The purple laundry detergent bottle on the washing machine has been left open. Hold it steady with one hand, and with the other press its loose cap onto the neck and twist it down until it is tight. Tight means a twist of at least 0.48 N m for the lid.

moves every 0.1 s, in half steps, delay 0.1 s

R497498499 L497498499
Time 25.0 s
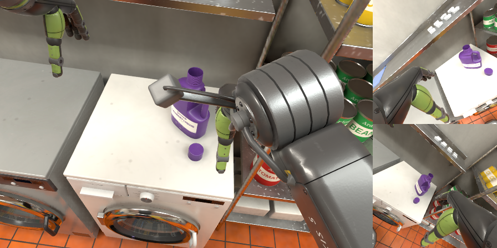C551 R524582310499600500512500599096t515488623i521606624m504606625r487607622l472604602e552565223 L453571347500600500488500401096t515512623i521394624m504394625r487393622l472396602e380553305

hold
Ri501500500r500489501l500498501
Ri502500500m501500500r500458494l502476507
Rm502500500r502436467l506446496
Rm502500500r503448447l507438468
Ri501500500r502475456l504461454
Rl502488462
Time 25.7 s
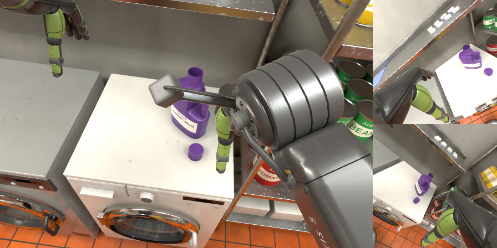C551 R524582310499600500512500599096t515488623i523606624m506606625r489543592l477551599e553565223 L453571347500600500488500401096t515512623i521394624m504394625r487393622l472396602e381553304

hold
Rr500501495l501500494
Rr500500498l500500498 Lt500501499i500498499
Rr500500498 Lt500508497i500491496m500495498r500498499
Rr500500498 Lt499515492i500484491m500490494r500492495l499495497
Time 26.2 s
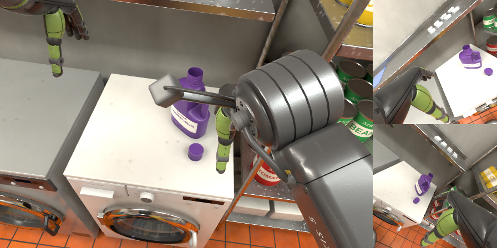C551 R524582310499600500512500599096t515488623i524605624m506606625r490540568l479539560e553565223 L453571347500600500488500401096t515512623i521394624m504394625r487393622l472396602e381553304

Rr500500498 Lt501520487i500478485m500481487r500485490l499489492
Lt502517486m500481486r500483488l498482484
Rr500501499 Lt499510491i500489489l499486487
Lt499504495m500493494r500492494
Lr500494495l499496495
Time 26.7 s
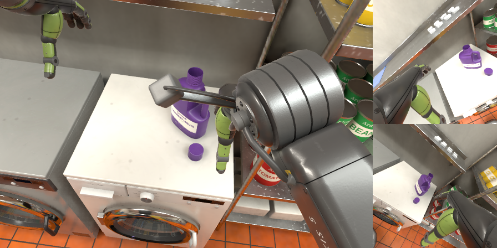C551 R524582310499600500512500599096t515488623i524605624m506606625r490540566l478539560e553565223 L453571347500600500488500401096t516535608i521373610m504372611r487375610l470380589e381553304

Rt500501500i500499500m500499500 Lt500499500i500502501m500501501r500498498l500499499
R504512488500502500500t500512501i500487501m500488500 L499512509500500494500t500498501m500502501
R514534471500506500500i500492501 L506532526498500486500t500493505i500506504m500504502r500501501
R524554458499512498500t500507501i500494500m500489500 L513550542498498479500t500498502i500502501m500501500r500501501
R534570450499514498500t500504500i500497500 L518562555498498473500t500493505i500504502m500503501
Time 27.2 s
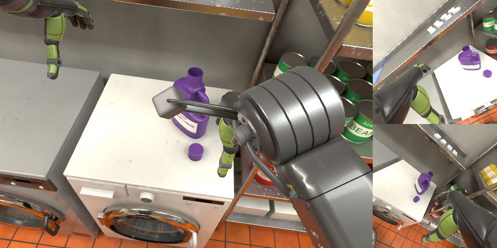C551 R525585306499600500514500599084t515497624i524596626m506597625r490540566l478539560e555569221 L454574349505600499488500401096t515534608i521373609m504372610r487372606l470377586e379555307

R537582453500514500500t500504501i500496500 L520570559499498470500t500500501i500500501m500500501
R536586462500516500500t500515501i500491501m500494500r500500498l501500498e543602483 L520570559499496470500t500495503i500503502m500502501e472546537
R535586475499516498500t500505501i500497501m500497500r500499500l501500500e532594489 L520568559499498470500t500504497i500497499m500499500e477546533
R532588489499514498500t500511500i500494501m500494500r500500498l500500498e512568476 L519568557499498470500m500499500e479550534
R530588510497514499500t500493499i500504499m500503500r500500501l500500501e495534465 L519570557499498470500e482554535
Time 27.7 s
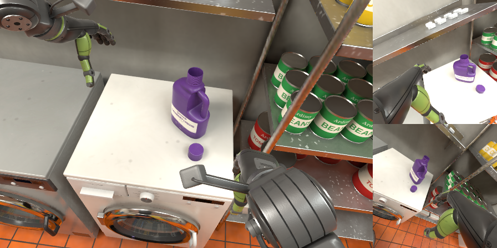C551 R535608296499600501527499596066t515508626i524589626m506589625r490540565l479539559e567595215 L461593365531595498490501401096t515529612i521376611m504374611r487372607l470377586e372568318

R528586532499516498500e497510486 L519570557498498468500
R524580553499516498500e512504523 L521572558498496468500
R516570571499516498500e530510568 L524574559498496468500
R510560584499514498500e542534604 L524574559499498470500
R504550589502514499500e544576629 L525570557499498470500
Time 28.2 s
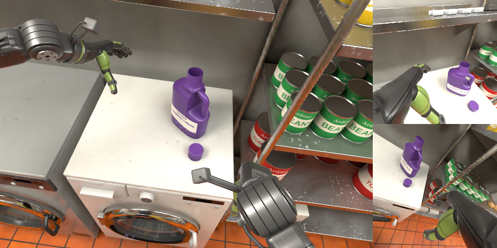C551 R542631306500600500540501592075t515502625i524593625m506592625r490540566l479539560e569601219 L469612381557582496493501400096t515533609i521373610m504372611r487372607l470377586e369584327

R500546591502516499500 L526570554499496470500
R494542593502516499500 L526570554499496470500
R489540595500516500500 L528572553498498468500
R483538596499516498500 L532572552500498468500
R478540595501516497500e466552607 L534570551500496468500e545576516
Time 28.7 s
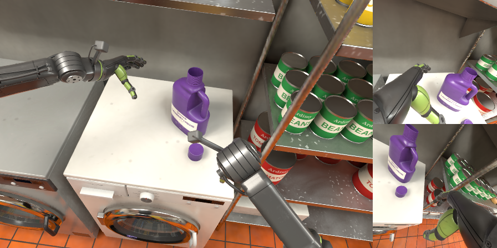C551 R542645332499600500552501585076t515502625i524593625m506592625r490540566l479539560e574627257 L478632397578563496494500400096t515533609i521373610m504372611r487372607l470377586e373604334

R477542593502516499500e466526587 L541570548498496468500
R475546588500516500500e465512579 L544562538498498473500
R469552584500516500500e461516574 L538542525500498478500
R464560577502516499500e462512565 L527524513500496485500
R456570563502516499500e459518558 L512508504
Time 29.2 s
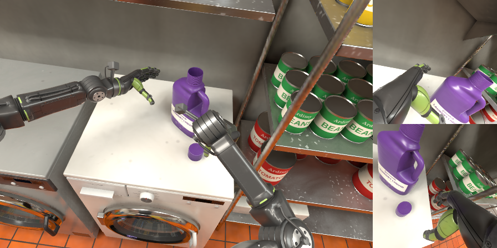C551 R535658358500600499564501577076t515502625i524593625m506592625r490540566l479539560e564635282 L489649409592540496496500400096t515533609i521373610m504373611r487372607l470377586e386624336

R456568546502514499500e463516547
R465558525500512500500e475510529
R479538511
R490516502502504499500
hold
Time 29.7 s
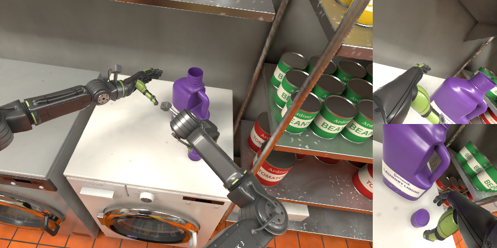C551 R526674369500600499572500569076t515502625i524593625m506592625r490540566l479539560e556638292 L491650411593537498498500400096t515533609i521373610m504372611r487372607l470377586e389626336

hold
hold
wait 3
R497494497
hold
hold
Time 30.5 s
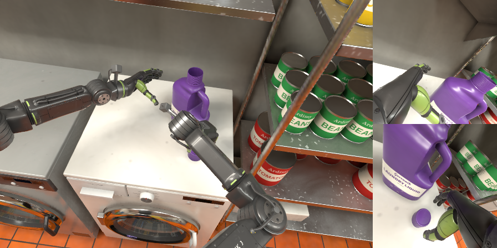C551 R525674369501600500573500569076t515502625i524593625m506592625r490540566l479539560e556639292 L491651411593537498498500400096t515533609i521373610m504373611r487372607l470377586e389626336

hold
R491516504 L521502494500502500500
R486534508 L549508493
R490552506501500502500 L570516491502502499500
R494562502i500499500 L577516493502502499500t500499502i500506504m500505504r500505504l501505505
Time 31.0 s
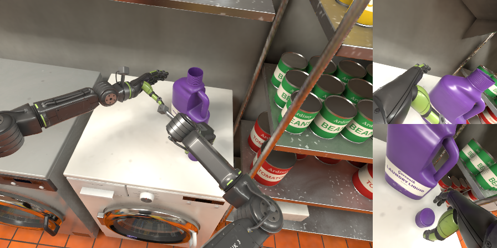C551 R524680370500600500573500569076t515502625i524593625m506592625r490540566l479539560e555640293 L498652410593537497496500400096t515533609i521373610m504372611r487372607l470377586e395628335

R497552499t500508501i500495501m500496500r500500499l500500499 L563516492500502500500t500497504i500506505
R497534499t500503500i500497500m500497500r500500501l501500500 L542512492500502500500m500505504r500504504l501504504
R496514500t500510500i500494500m500495499r500500499l500500499 L516504496t500496503r500502502
R496502500t500498499i500500499m501500500r500500501l500500501 L500498496
Ri500501500m500501500 Lt500500499i500502501
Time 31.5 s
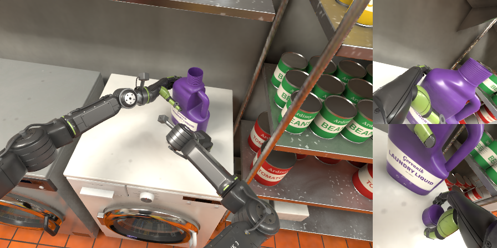C551 R523690370499600500572500569064t515508625i524587625m506588625r490540566l479539559e553645292 L511656409593537495495500400096t515529613i521379615m504378615r487377612l471382591e415634330

Rt500503499i500494500m500494500 Lt500495502i500507503m500503501r500507505l501506506
Rt500505500i500494500m500489500 Lt500497502i500512507m500510507r500511507l501508507
Lt500491506i500511507m500511508r500512508l501510508
Rt500505500i500495500m500495500 Li500509506m500511507r500512506l500511508
Rt500506500i500497500r500500499l501500499 Lt500494504i500502501m500512504r500512503l500510507
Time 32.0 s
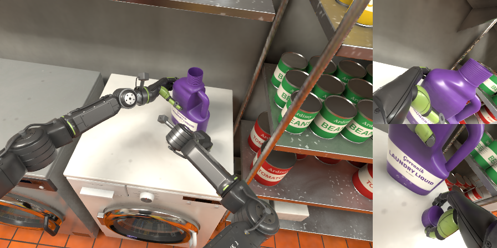C551 R523691370499600500573500569056t515510624i524582625m506580625r490540566l478539560e554645292 L511656410593537495495500400096t515522617i521389621m504388622r488389619l472391599e415634330

Rt501522497i499490499m500491498r500500497l501500498 Lt500494504i500497498m500512502r500512501l500510506
R498496496t502535492i499484497m500483495l501500497 Lt500492504m500499500r500504501l500508504
Rt502536491i499484497m499481494r500500497 Lt500489504r500498501l500508504
Rt502532493m499480495r500500497l501500497 Lt500486503l500503501
Rt501526495i499487499m500484497r500500497 Lr500499500l500501501
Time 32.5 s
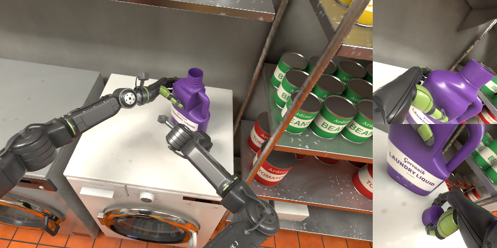C551 R523690370499600500573500569049t516515624i524577625m506580625r490540563l479539557e554645292 L511656410593537495495500400096t515511623i521386619m504392624r487395622l472405607e415634330

Rt500521496i499491499m500487497r500500497l501500498 Lt500496501i500504502m500502500l500490495
Rt500516498i499494500m500490498r500500497l500500498
Rt499512499i499496500m500492499l500500498 Lt501493503i500508504m500507502l500496498
Rt499509499i500498500m500494499r500501497l500500498 Li500506503r500502501
Rt499507499i500499500m500495499l500501498
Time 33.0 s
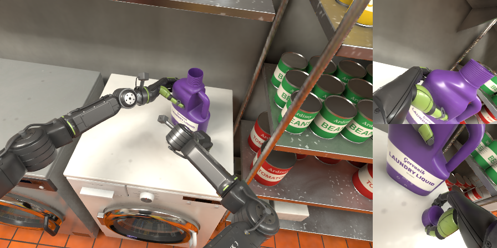C551 R523690370499600500573500569050t515513625i523577626m506580626r490540559l479539554e554645292 L511656409593537495495500400096t515509624i521391622m504394625r487395621l472398603e415634330

Rt500506500l500501499 Lt500492502
Rt500508500m500493499r499502500l500501500
R499492498500498500500t500512499i500496499m500491498l500501500 Lm500503500r501500500
R499468498500494500500t500515498i499495499r500502499l500501499
R498440496499488498500t500515498m500491498
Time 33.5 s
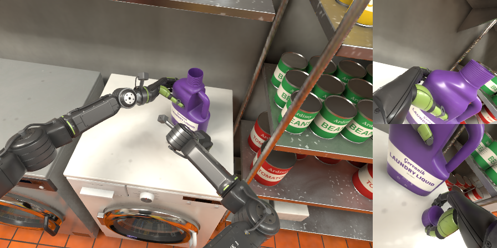C551 R523689370499600500572501570051t515513625i524577625m506579626r490542558l478541552e554645292 L511656409593537495495500400096t515508624i521392623m504394625r488395622l472399604e415634330

R497416497499484498500l500501499
R497402497500482500500m500490498
R498396496500480500500
R498394496500480500500
R499394498500480500500e502464510
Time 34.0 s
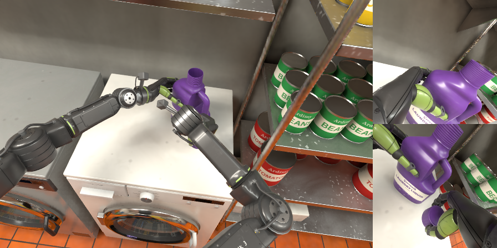C551 R523665370500600500559500580050t515513625i523577625m506579626r490543557l478542551e557635292 L511656409593537495494500400096t515508624i521392623m504394625r488395622l472399604e415634330

R498396501500480500500
R497398503500480500500
R496396506500480500500
R496396510500480500500 Lr499501500
R494398517500480500500
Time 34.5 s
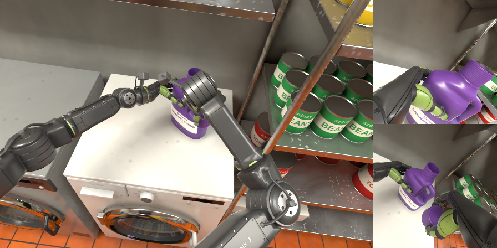C551 R523636372500600500543500590050t515513625i523577625m506579626r490543557l478542551e557623295 L511656409593537495494500400096t515508624i521392623m504394625r488395622l472399604e415634330

R491404532500480500500
R489414548501480502500
R487434568501480502500
R484456582502480499500
R483482591502480499500
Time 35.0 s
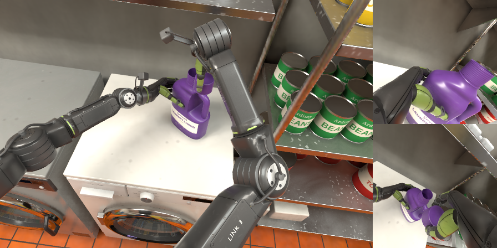C551 R521614386499600499525501597050t515513625i523577625m506579626r490543557l478542551e548609305 L511656409593537495495500400096t515508624i521392623m504394625r487395622l472399604e415634330

R485502590502482499500
R488516572502486499500
R492518544504490498500
R497514519
hold
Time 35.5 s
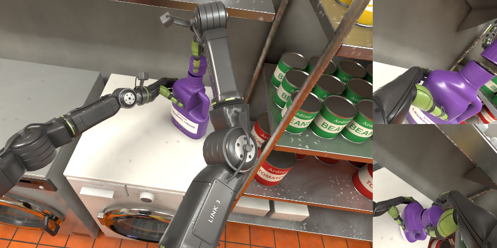C551 R518616404500600499511501599050t515513625i523577625m506579626r490543557l478542551e532602314 L511656409593537495494500400096t515508624i521392623m504394625r487395622l472399604e415634330

R497500499
hold
hold
R493502499
R489506500501500502500
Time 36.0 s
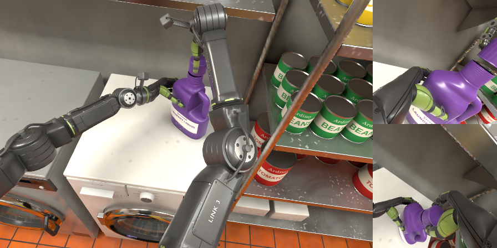C551 R518617405500600500511500599050t515513625i523577625m506579626r490543557l478542551e532603315 L511656409593537495494500400096t515508624i521392623m504394625r487395622l472399604e415634330

R489504500
R491502499
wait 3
Li500502501
hold
R498498494
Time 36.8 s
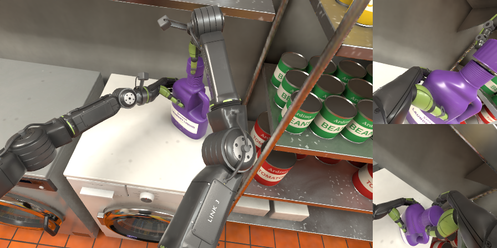C551 R517618406499600500511500599050t515513625i523577625m506579626r490543557l478542551e531604315 L511656409593537495495500400096t515508624i521391623m504394625r487395622l472399604e415634330

hold
hold
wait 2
R497496499499500498500
R497498499
R497502499
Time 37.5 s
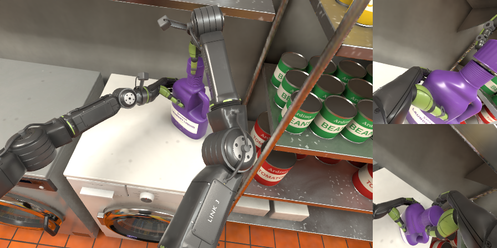C551 R517618405500600500511500599050t515513625i523577625m506579626r490543557l478542551e531604315 L511656409593537495495500400096t515508624i521391623m504394625r487395622l472399604e415634330

R499504498
R498504496
R498504496
R498506496
R498506496
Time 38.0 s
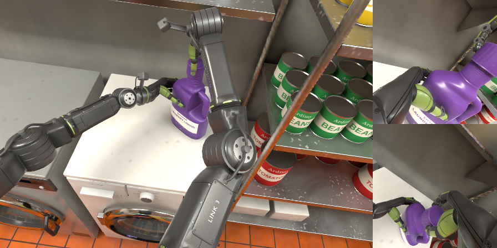C551 R517620406500600500511500599050t515513625i523577625m506579626r490543557l478542551e532605315 L511656409593537495495500400096t515508624i521391623m504394625r487395622l472399604e415634330

R498498496 L496496495
Rt499515498i500496500r499500499
hold
R497498497
hold
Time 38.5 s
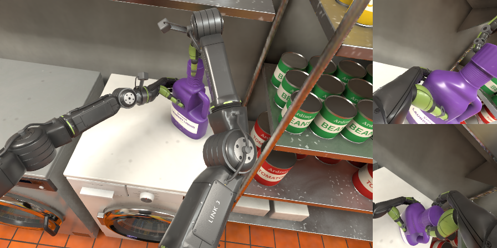C551 R517620405500600500511500599050t515513625i524577625m506579626r490543556l478542551e532605315 L511656409593537495494500400096t515508624i521391623m504394625r487395622l472399604e414634330

hold
R497500497
hold
hold
hold
R497502499
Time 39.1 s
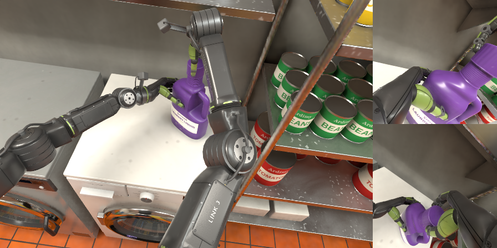C551 R517620405500600500511500599050t515513624i524577625m506579626r489543556l478542551e532605315 L511656409593537495494500400096t515508624i521391623m504394625r487395622l472399604e414634330

R498502501
hold
R497500499
R497500497
R497504497
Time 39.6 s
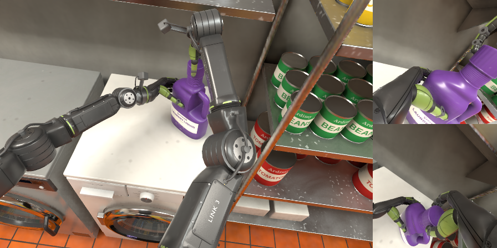C551 R517621406500600500511500599050t514513624i524577625m506579626r489543556l478542551e532605315 L511656410593537495494500400096t515508624i521391623m504394625r487395622l472399604e414634330

R497506497
R497508497
R497508497
R498508496t502515498
R498510496
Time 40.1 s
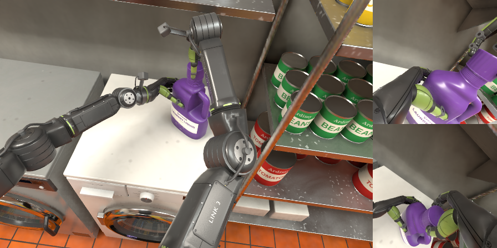C551 R517623406500600500511500599050t514513624i524577625m506580626r489543556l478542551e533607315 L511656410593537495494500400096t515508624i521391623m504394625r487395622l472399604e414634330

R497510497
R497508497
R497508497
R495510498
R495510498
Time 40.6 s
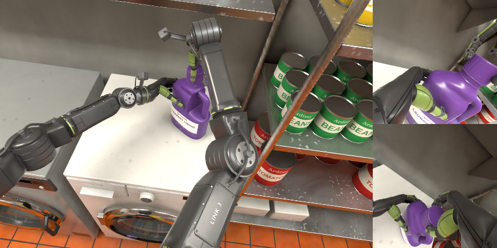C551 R517626406500600500511500599050t515513624i524577625m506579626r489543556l478542551e534609314 L511656410593537495494500400096t515508624i521391623m504394625r487395622l472399604e414634330

R497508497
R497508499
R495510498
R497498497 L496496495500500500500
hold
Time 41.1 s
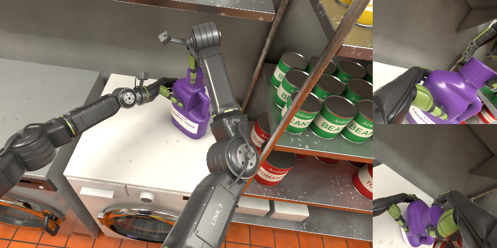C551 R517628406500600500511500599050t514513624i524577625m506579625r489543556l478542551e535610314 L511656409593537495494500400096t515508624i521391623m504394625r487395622l472399604e414634330

hold
Lt500492502
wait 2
Rt502515498i499495499
R496498500500512500500t502519497i499494499m500488497
R496500500500528500500
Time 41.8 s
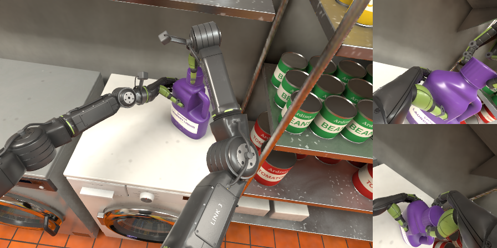C551 R517628406500600500511500599050t515513624i524577625m506579626r489543556l478542551e535610314 L511656410593537494494500400096t514507625i521391623m504394625r487395622l472399604e414634330

R496500500500542500500
R496500500500554500500
R498502501500562500500
R498502501498564501500
R497500499498564501500t504519497
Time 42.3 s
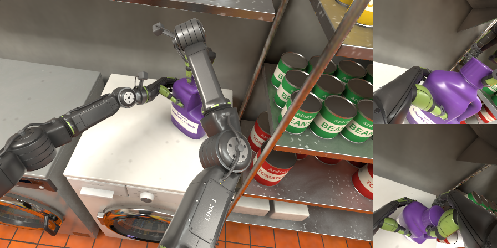C551 R517628406500600500550500586050t514513624i523576625m506579625r489543556l478542551e529607317 L511656409593537494494500400096t514507625i521391623m504394625r487395622l472399604e414634330

R497502499497564499500
R496502500499544498500
R495500498500518500500
hold
hold
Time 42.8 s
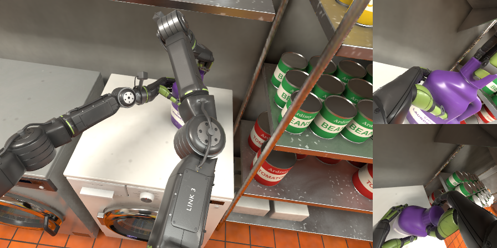C551 R518628407500600500582500557050t514514624i523577625m506580625r489543556l478542551e516603320 L510656410593537494494500400096t514507625i521391623m504394625r487395622l472399604e414634330

R497498497
hold
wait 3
R495500498500496500500t502510499i499497500m500494499
R494500496499490498500t501500500i500499500m500499500
R495500493500486500500t500498500i500502500m500502500
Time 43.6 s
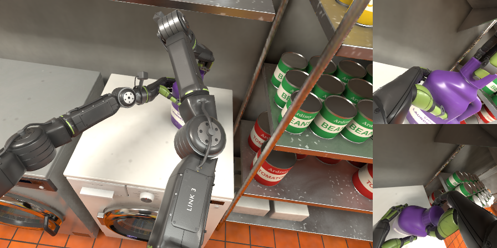C551 R518628407500600500581500559050t515513624i523577625m505580625r489543556l478542551e516603320 L511656410593537494494500400096t514507625i521391623m504394625r487395622l472399604e414634330

R499500492500480500500t499496500i500504500m500504500
R499500492500454500500t499492500i500510500m500508500r500499502l500499501
R500498494501428502500t500493500i500510500m501508500r501497503l501498505
R501496493501418502500t500496500i500507500m501504500r500498506l500499503
R500494496503418501500t500507500i500496500m501495500r500499508l501498507
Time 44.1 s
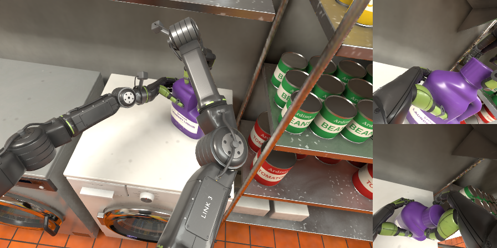C551 R518629406500600499549500587068t515506624i523588625m506589625r490541558l478540554e528607317 L511656410593537494494500400096t514507625i521391623m504394625r487396622l472399604e414634330

R498494496503432501500t500507500i500495500m500495500r500500507
R497496497502446499500m500495500
R497496497502454499500t500505500i500495500m500495500
R499496498501462502500m500495500e503486497
R501498497501478502500t500499500i500495500m500495500
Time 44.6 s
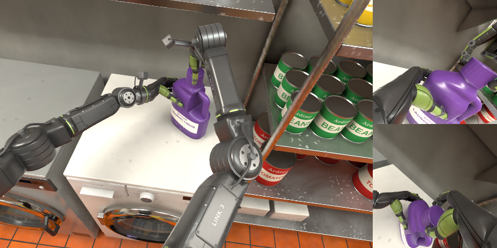C551 R517629406501600500495500600055t515512624i523582626m506582625r490540566l479539559e536609313 L511656410593537494494500400096t514507625i521391623m504394625r487396622l472399604e414634330

R501496497500494500500i500495500m500499500
Ri500495500
Ri500495500
R498498496500506500500t500505500i500498500m500497500
R498498496500518500500t500512499i500496499m500494499r500500498l500501498
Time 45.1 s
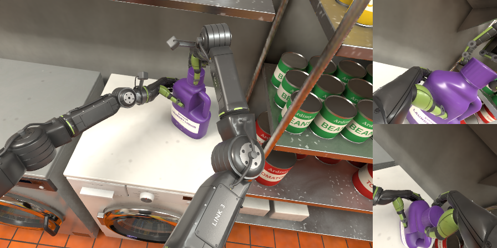C551 R518629406500600500489500599053t515510624i523576626m506580626r490540566l479539559e537607312 L511656410593537494494500400096t514506625i521392623m504395625r487396622l472399604e414634330

R498498496500536500500t501518498i499493498m500491498r500500497l501500497
R497498499500560500500t502518498i499491499
R497498499500576500500t502518498i499490499m499489498r500500497l501501497
R497498499499582498500r500500497l501500498
R497500499497584499500l500500498
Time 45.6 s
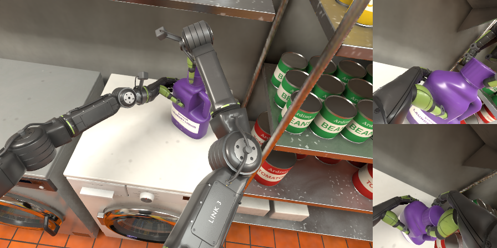C551 R518629406500600500538500592049t515514624i524576626m506580626r490540562l479540556e535605313 L511656410593537494494500400096t514506625i521392623m504395625r487396622l472399604e414634330

R497500497498582501500i499490498r500500497l500500498
R496500495500572500500
R496500495499542498500r500501497l500501498
Lm500503500
hold
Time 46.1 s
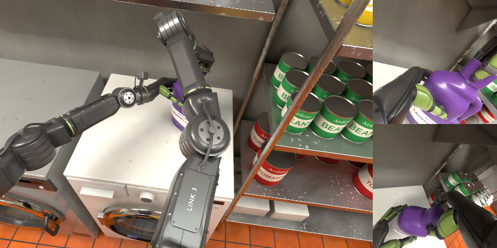C551 R519628407501600501583499556049t514514624i524576625m506579626r490540558l479540553e518600319 L511656409593537494494500400096t514506625i521392623m504395625r487396622l472399604e414634330

Rt503517498r500501498l500501498
R493500494498498501500t502511499i499493499m500493498r500501499l500501499
R493500494497492503500t500503500i500498500m500498500r500500501l500500501 Lt501493501
R494500496497488503500t499498500i500501500m500502500r500499501l500499501
R493500494498486501500t499496500i500503500m500504500
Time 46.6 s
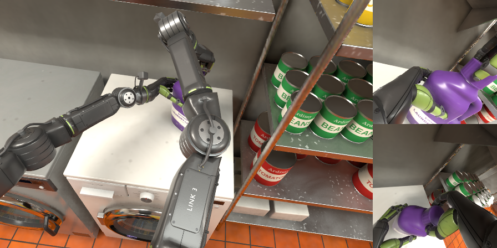C551 R519628406500600500581500558051t516513624i524577625m506580626r490541558l478541552e518600319 L511656410593537494494500400096t515506625i521393623m504396625r487396622l472399604e414634330

R493500492500474500500t499493500i500508500m500506500r500500501l500499501 Lt501492502i500502501m500504501l500501501
R495498493501446502500i500509500m500507500r500500503l501499504
R498498494501424502500i500508500m500506500 Li500503501
R498496494500418500500t500499500i500503500m500501500l500500502
R497496497500416500500t500505500i500496500m500495500r500500506l500500504
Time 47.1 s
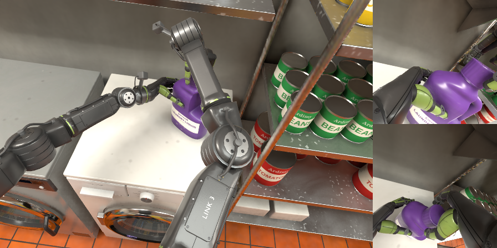C551 R518629406500600499547501588068t515506624i524588626m506589626r491541561l479539556e530603315 L511656410593537495494500400096t515506625i521393624m504396625r487396622l472401605e414634330

R497496497501414502500i500496500m500495500
R498496496503426501500i500495500m500495500
R499496498503458501500t500504500i500495500m500495500
Rt500504500m500495500
Rt500499500i500495500m500494500
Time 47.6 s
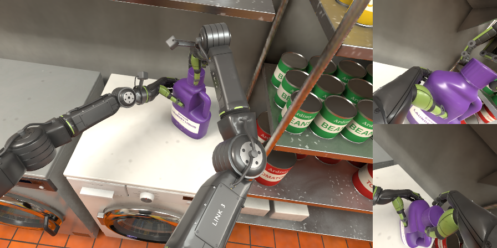C551 R518629406501600499490501599056t515511624i524582626m506582626r491540566l479539559e537606312 L511656410593537494494500400096t515505625i521393624m504396625r487396622l472401605e414634330

Ri500495500m500499500
R498498496501506502500i500495500
R498498496501518502500i500494500m500500499
R498498496502536499500t500501500i499499500m500498499
R499498498500560500500t500508500i499496500m500495499r499500499l500500499
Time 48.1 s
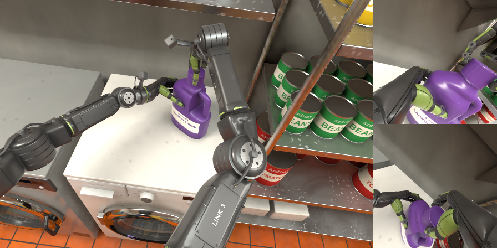C551 R518629406500600500499500600053t515510625i525576626m506581626r491540566l479539559e537606312 L511656410593537494494500400095t515505625i521393624m504396625r487396622l472401605e414634330

R499498498500576500500t501515499i499494499m500492499r499500497l500500497
R497498499499580498500t501518498i499491498m500490498l501500497
R497498499497582499500r500500497
R497500499498582501500t502517497i498489498m500488497r500500497l501501498
R497498497500572500500l501501498
